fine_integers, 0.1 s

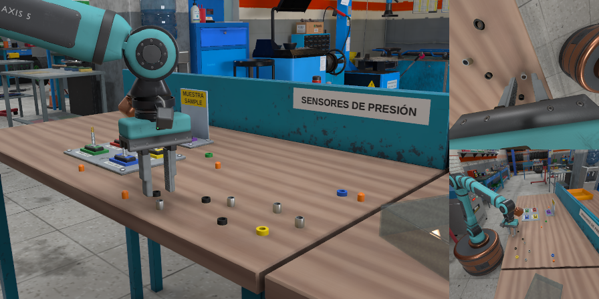R 718 -138 42, 0 0 -100, -99 -17 0, 30. Camera 543 -873 296, 36 90 -25, 92 -38 -2
71815,-13822,4214,24039,-20198,-15,3026

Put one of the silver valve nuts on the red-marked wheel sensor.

71874,-13710,4245,24007,-20228,-35,3026
